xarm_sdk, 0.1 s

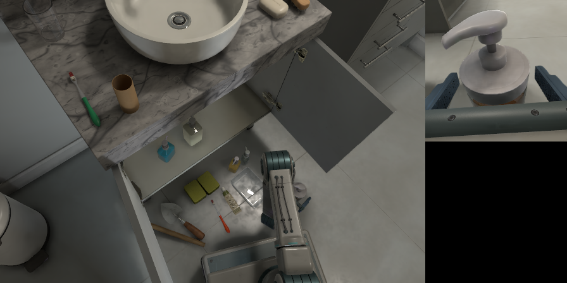R 426 -280 125, 47 -81 -34, -87 -50 0, 109. Camera 128 266 1496, 41 -15 -90, -24 -97 5
arm.set_servo_cartesian([425.8, -279.6, 125.2, -179.3, -70.3, -60.6])
arm.set_gripper_position(839)

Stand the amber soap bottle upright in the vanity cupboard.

arm.set_servo_cartesian([425.7, -279.6, 123.1, -179.3, -70.3, -60.1])
